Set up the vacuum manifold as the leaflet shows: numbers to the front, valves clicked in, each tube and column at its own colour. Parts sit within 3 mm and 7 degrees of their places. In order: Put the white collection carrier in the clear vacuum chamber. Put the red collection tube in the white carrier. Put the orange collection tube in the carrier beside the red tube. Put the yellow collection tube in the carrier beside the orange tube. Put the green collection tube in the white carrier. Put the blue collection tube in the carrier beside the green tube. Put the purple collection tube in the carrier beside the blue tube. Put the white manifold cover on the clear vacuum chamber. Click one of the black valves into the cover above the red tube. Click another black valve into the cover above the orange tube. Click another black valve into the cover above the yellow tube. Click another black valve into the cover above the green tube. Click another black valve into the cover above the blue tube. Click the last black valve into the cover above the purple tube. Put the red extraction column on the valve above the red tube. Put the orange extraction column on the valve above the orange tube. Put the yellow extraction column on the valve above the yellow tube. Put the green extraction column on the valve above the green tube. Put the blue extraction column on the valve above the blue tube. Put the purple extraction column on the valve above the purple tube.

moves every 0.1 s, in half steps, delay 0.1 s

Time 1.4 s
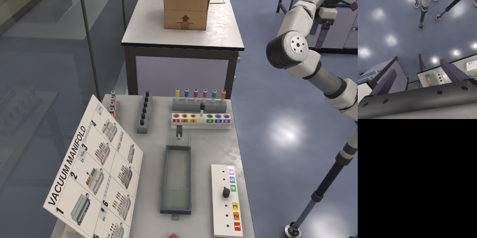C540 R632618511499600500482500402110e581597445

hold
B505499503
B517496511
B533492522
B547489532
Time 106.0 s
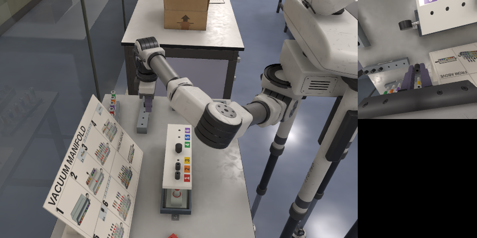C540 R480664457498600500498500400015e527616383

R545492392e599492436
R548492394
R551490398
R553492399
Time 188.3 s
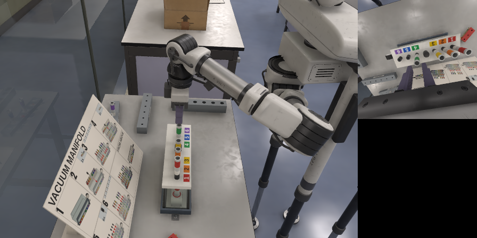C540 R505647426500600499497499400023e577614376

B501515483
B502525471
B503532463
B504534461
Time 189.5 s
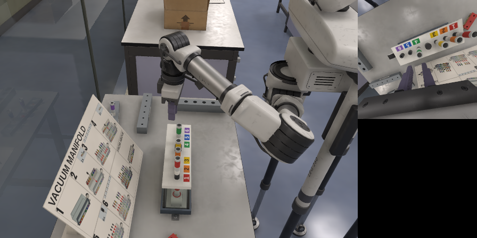C540 R500647430499600499483499401023e564614371

hold
B500502500
B500508500
B500517500
B499527499
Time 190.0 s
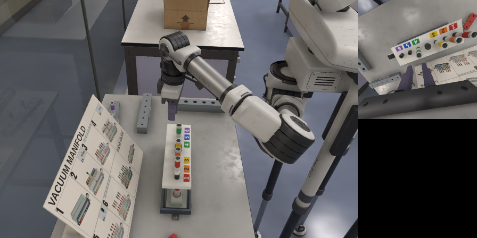C540 R500647429499600499483499401023e564614370

B499533499
B499535499
B500531499
B500523499
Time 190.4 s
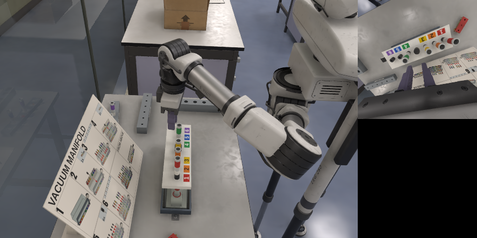C540 R500647418499600499483499402023e564614358

B500513500
hold
hold
hold
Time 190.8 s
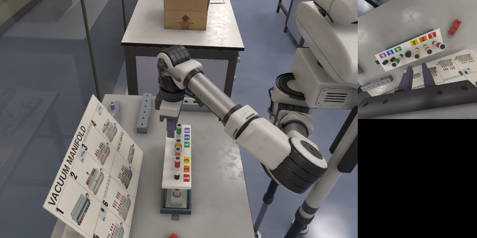C540 R500647411499600499483499402023e564614351

hold
hold
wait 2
R500496500
R500482500e500482500
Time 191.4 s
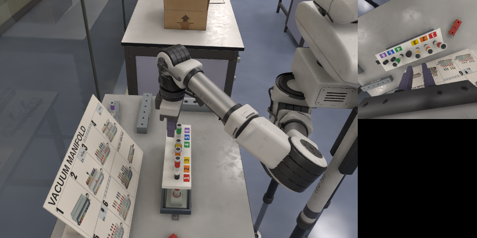C540 R500647411499600499483499402023e564614352

R500466500e500464500
R500450500e500450500
R500442500e499448502
R500444500e499450502
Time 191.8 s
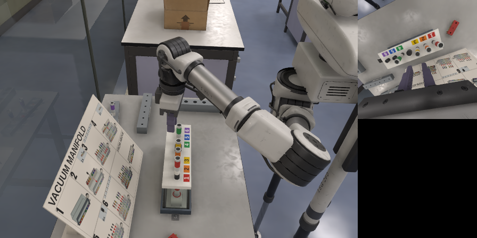C540 R500641411499600499483499402023e564608352

R500452500e500454500
R500456500e500456500
R500458500e500456500
R500460500e500458500
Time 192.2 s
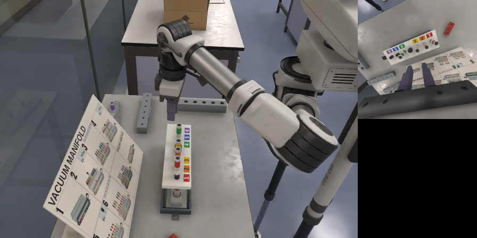C540 R500632411499600499483499402023e564598352

R500470500e501464498
Re502480496
hold
hold
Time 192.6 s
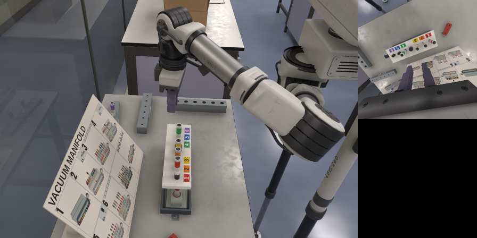C540 R500625411499600499483499402023e564591352

hold
hold
R499500502
R493504514
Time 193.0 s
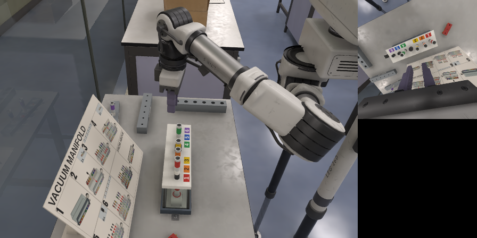C540 R500625411499600499483499402023e564591352

R483512529500500500505
R467522555500498500500
R452532574
R445538589500496500500
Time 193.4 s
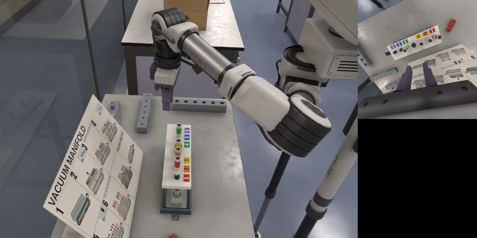C540 R495628419500600499483499401028e559591354

R441542591
R441544591
R440546588502496501500
R440548586
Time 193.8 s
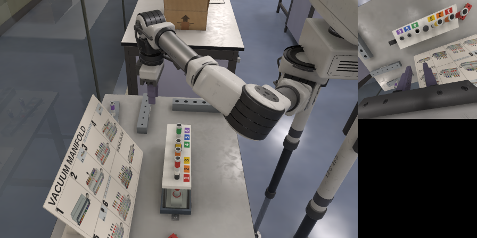C540 R485635435500600499485499401028e541591364

R438548585501496503500e426510569
R436550584499496502500
R435554581
R434558579502496501500
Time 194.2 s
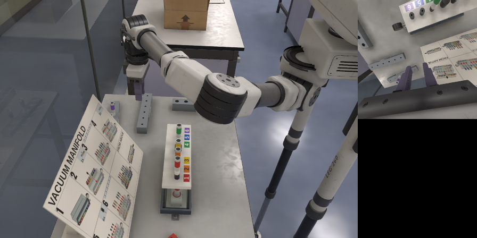C540 R472646454500600499488499401028e525593378

R432560575502494501500
R432564570502494501500
R430568565501496503500
R429574558501496503500
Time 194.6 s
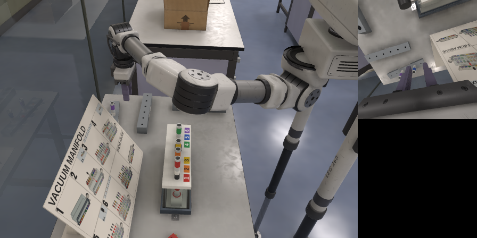C540 R458658468500600500491499400028e513600393

R429576551501494503500
R431582536500494500500
R436584523500494500500
R453572512
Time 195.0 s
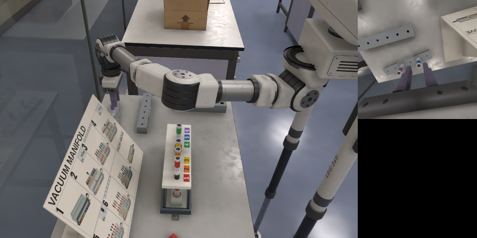C540 R446671477499600499494499400028e505609408

R473550504501496503500
R489526499
hold
hold
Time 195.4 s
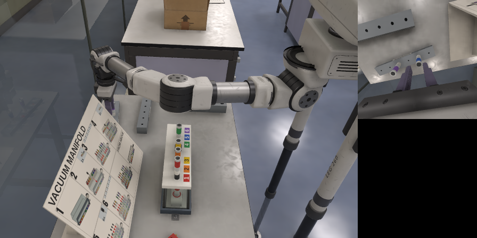C540 R440682479499600500497500400028e503616414

hold
R499518497
R499536493
R501550494
R501546498
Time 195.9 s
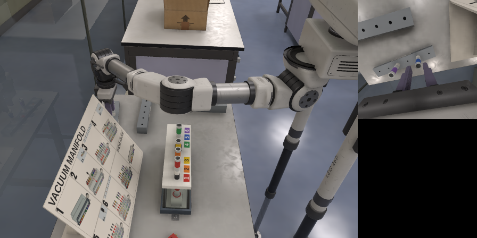C540 R439685478499600500497500400028e503617414

R500530500
R500512500
hold
R500500500500500500472
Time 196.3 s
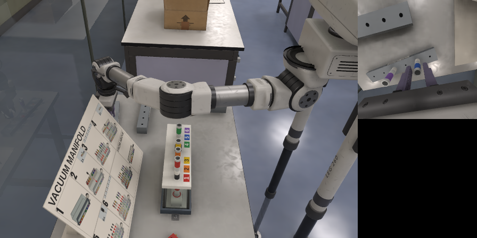C540 R439692478499600500497500400028e503621414

R500500500
hold
hold
hold
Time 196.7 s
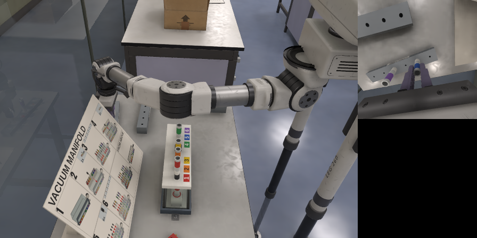C540 R439692478499600500497500400015e503621414

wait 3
R500482500
R500458500
R498424499
R502400496
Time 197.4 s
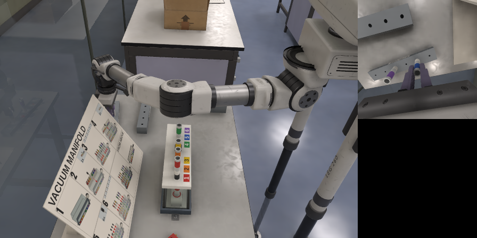C540 R439688478499600500497500400014e503619413

R517390489
R537394476
R561412462
R579432448
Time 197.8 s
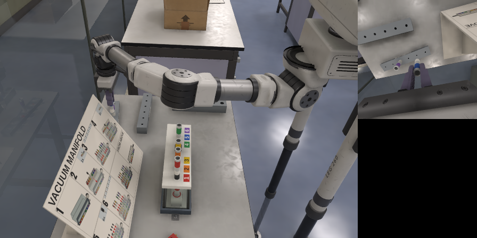C540 R443668476498600500497500400014e505608409

R592452440
R599464436
R601474435
R601478435
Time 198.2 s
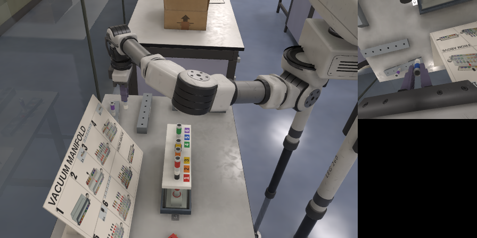C540 R460657465498600500497500400014e514600391

R601478435
R601476435
R604478435
R604480435
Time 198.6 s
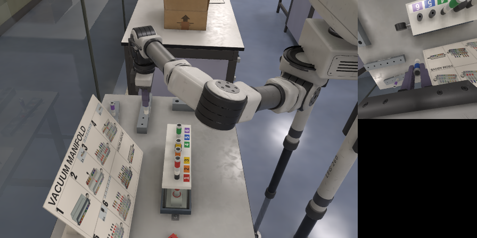C540 R480652452498600499497499400014e528595374

R601482435
R594486441e588490440
R573496455
R546508472
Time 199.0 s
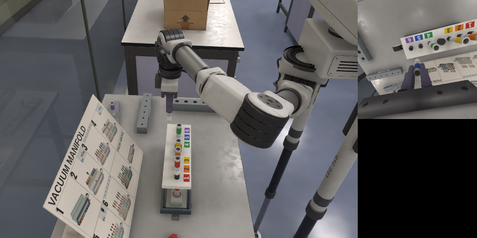C540 R497649440498600499497499400014e545593360

R520512488
hold
hold
hold
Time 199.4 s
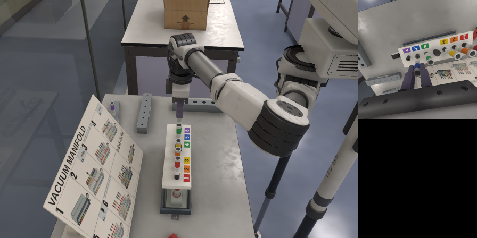C540 R506650435499600499497499400014e551594356

hold
R500502500
hold
hold
hold
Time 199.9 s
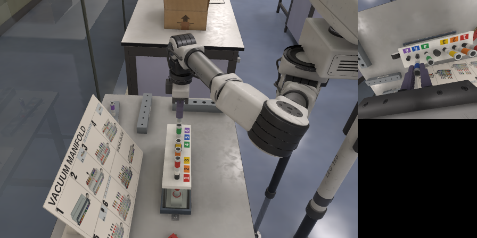C540 R506650435499600499497499400014e551594356

hold
hold
hold
R502500501
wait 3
R500510500
R500520500
R500526500
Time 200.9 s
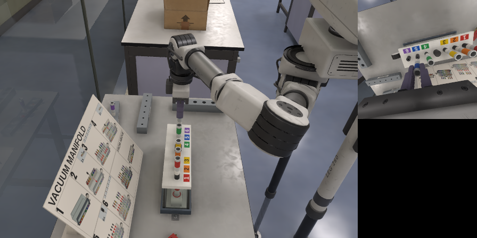C540 R506651435499600499497499400014e551594356

R498526499
R500526500
R500522500
R500514500
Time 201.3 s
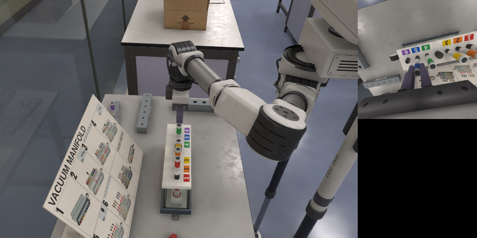C540 R506656435499600499497499400014e550596356

R500506500503500499500
hold
hold
hold
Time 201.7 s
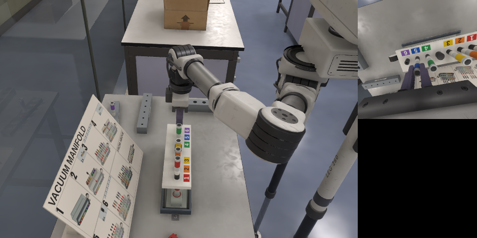C540 R506658435499600500497500400014e550598355

R501504503
R501506503500500500510
R502506501500500500509
hold
R500502500
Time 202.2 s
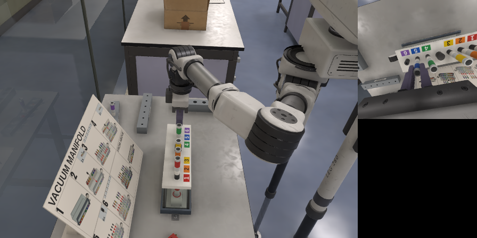C540 R506659435499600499497499400014e550598356

hold
hold
hold
hold
R500484500
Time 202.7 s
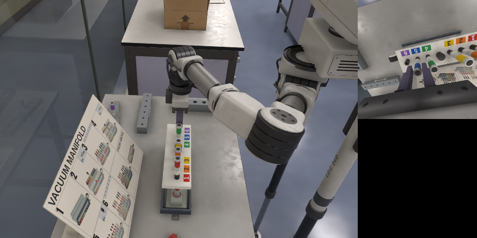C540 R506659435499600500497500400023e550598355

R500466500500500500505
R496436503
R488420510
R463430532
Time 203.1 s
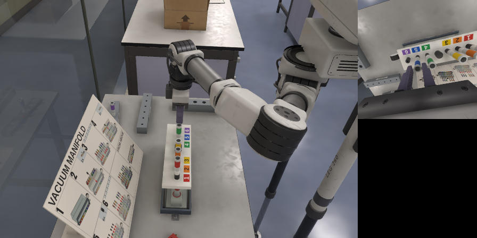C540 R506655435499600500497500400023e551595356

R438462554
R424498569
R422524572
R422538572
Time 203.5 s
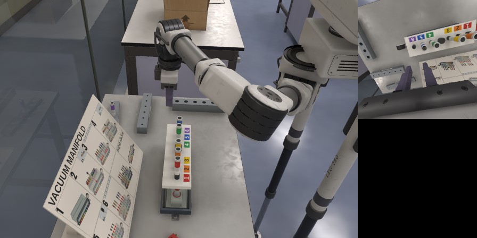C540 R495643444500600500497500400028e540590365

R423544570e426514569
R424546569e431516572
R424546569
R423546570
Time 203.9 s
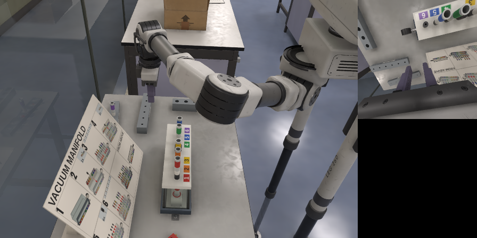C540 R480651458500600500497500400028e524593379

R423546570
R423548570
R424548569
R424548569
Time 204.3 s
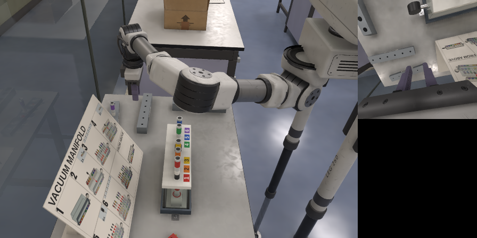C540 R465660472500600500497500400028e512599395

R424548569
R424550569
R425550567
R428556564
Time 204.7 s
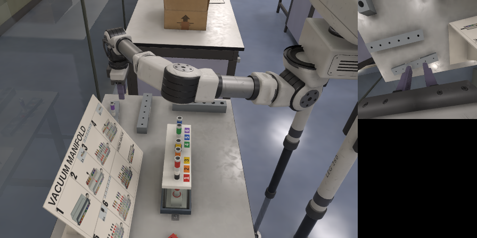C540 R452668484500600500497500400028e504607413

R436558557
R457554539
R479542518
R494524503
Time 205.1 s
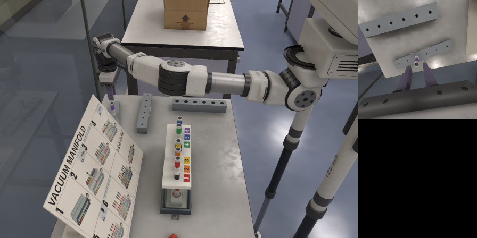C540 R438679497500600500497500400028e501615432

hold
hold
hold
R498520499
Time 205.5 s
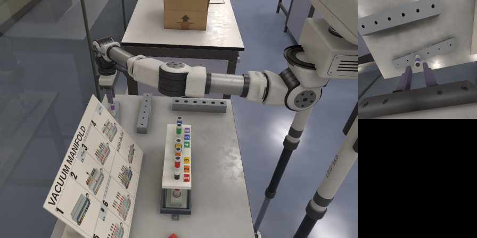C540 R437682498499600501497500400028e501617433

R500538500
R500550500
R502544501
R500530500
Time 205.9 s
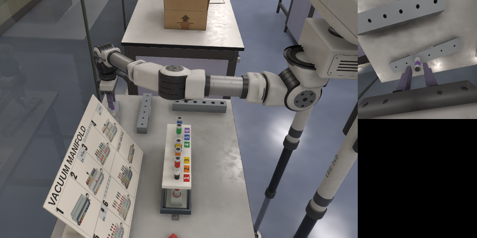C540 R437688498499600500497500400028e501620433

hold
hold
R500500500500500500472
hold
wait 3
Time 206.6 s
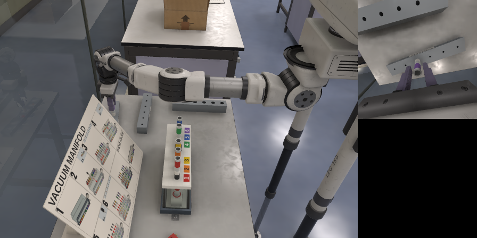C540 R437692498499600501497501400028e501622434

hold
hold
hold
R500482500
R500460500
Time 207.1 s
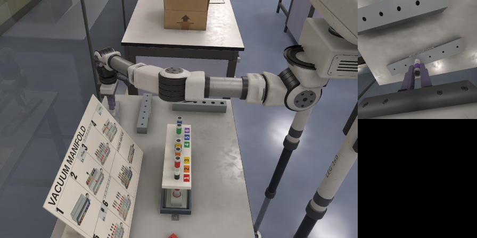C540 R437692498499600500497500400014e501622434

R500428500
R503406499
R513392489
R529396475
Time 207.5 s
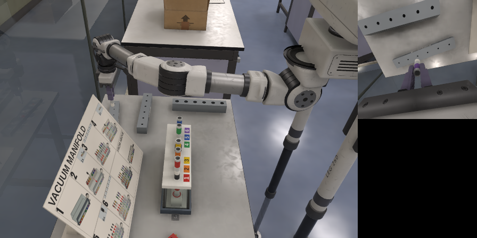C540 R438677498499600501497501400014e501615433

R552412457
R570432444
R583452435
R590466432
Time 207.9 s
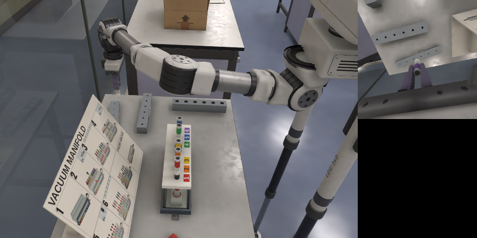C540 R448660489498600501497500400014e504604419

R592476428
R594480427
R594480427
R593480429
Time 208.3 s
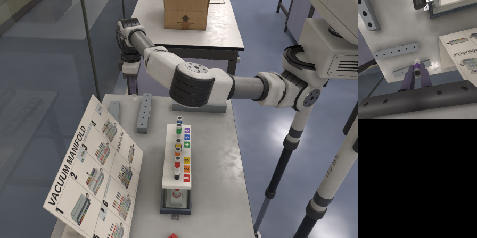C540 R467656475498600500497500400014e511598398

R592480428
R593482429e566478417
R592482426e573478421
R593482429
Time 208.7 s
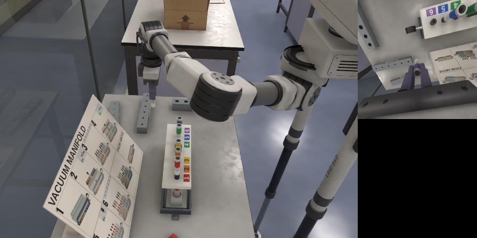C540 R482652462498600500497500400014e523593380

R591484430
R586488434
R564500450
R541510469
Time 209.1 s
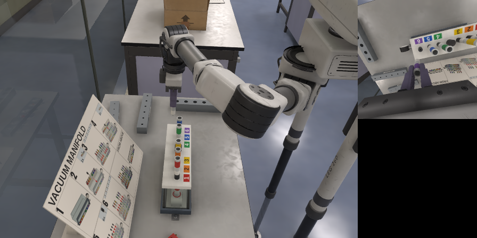C540 R500649448498600500497500400014e539591365

R518512487
hold
R500502500
hold
hold
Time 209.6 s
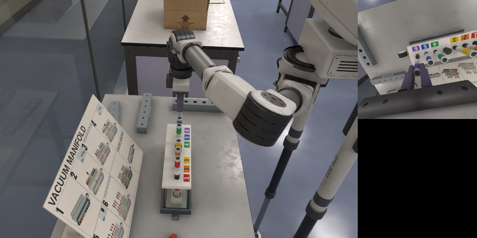C540 R506651444499600500497500400014e544592361

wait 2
R500510500
R500518500498500499500
R500526500
R502526501
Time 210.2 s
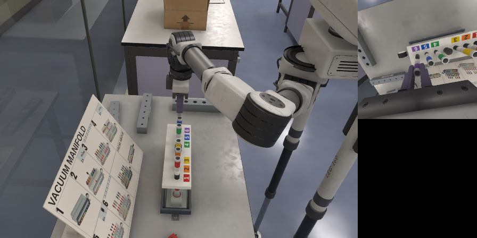C540 R506653444499600500497500400014e543593361

R502526501
R501522498
R500514500
hold
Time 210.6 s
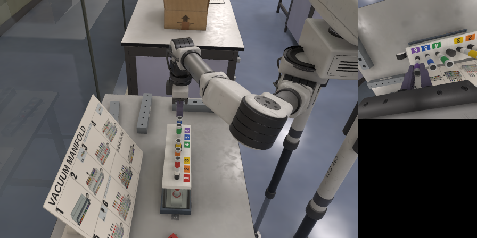C540 R506657444500600499497499400014e542594361

R500502500
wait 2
R500504500
R500506500500500500510
R500506500500500500509
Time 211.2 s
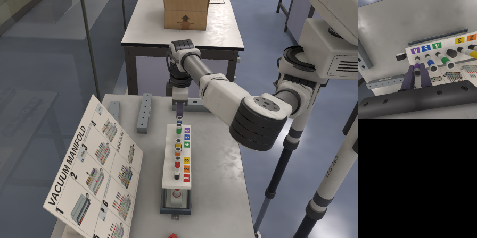C540 R506659444500600499497499400014e542595361

hold
hold
hold
hold
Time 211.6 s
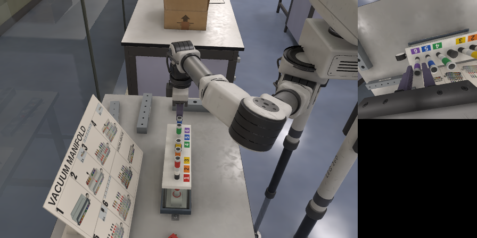C540 R506659444500600499497499400023e542596361

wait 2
R500480500
R500458500500500500540
R503424499500500500540
R510400498500500500540
R529388497500500500540
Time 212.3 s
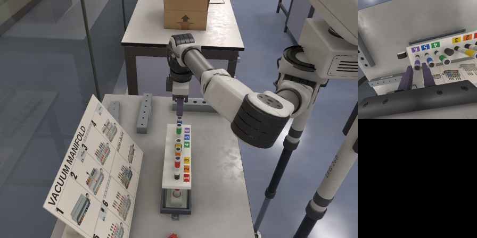C540 R506652444500600499497499400023e544592361

R545396496500500500540e540452496
R547422497500500500531
R537448499
R519476499
